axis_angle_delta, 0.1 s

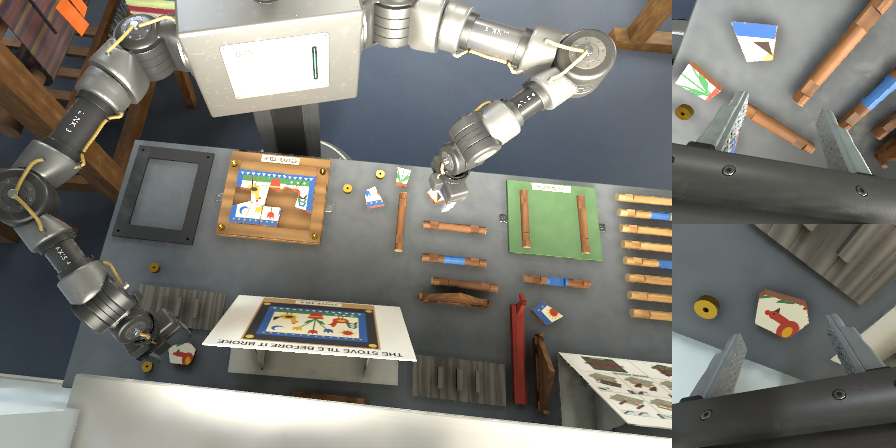R 618 -354 71, 17 11 -98, -53 85 0, 78. L 365 356 123, 0 0 -100, 99 12 0, 67. Base. Camera 788 3 1179, -34 7 -94, 17 99 1

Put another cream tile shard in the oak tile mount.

right position: 0.6 -0.2 -0.3; rotation: 0.14 -0.30 -0.94 1.6
left position: 0.0 0.0 0.0
base: 0.0 0.0 0.0
